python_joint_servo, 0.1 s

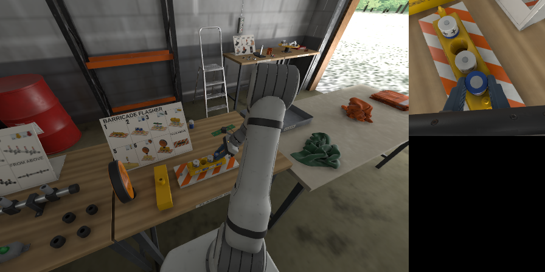R joints 37 31 117 46 55 -141, 480 -156 942, 22 57 -79, 93 -36 0, 32. Torso joints 519. Base. Camera 2 118 1559, 69 -29 -66, -38 -92 0
arm.servo_j([0.654, 0.542, 2.042, 0.807, 0.954, -2.464])
arm.gripper.move(0.032)
torso.move(0.519)
base.move(0.000, 0.000, 0.000)

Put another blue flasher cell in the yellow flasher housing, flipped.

arm.servo_j([0.654, 0.552, 2.041, 0.813, 0.949, -2.473])
arm.gripper.move(0.001)
